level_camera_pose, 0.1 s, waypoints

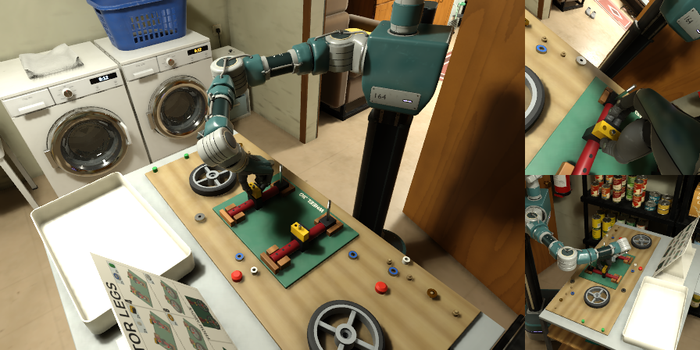R -49 623 697, 0 100 0, 78 0 63, 21, tips 15 28 124, 23 64 125, 7 63 125, -10 43 56, -22 42 51. Base. Camera 703, -3 64 77, 100 5 0
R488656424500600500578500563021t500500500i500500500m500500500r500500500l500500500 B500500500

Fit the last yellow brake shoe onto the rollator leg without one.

R488658424500600500578500563007t501513496i499494498m500492497 B500499500
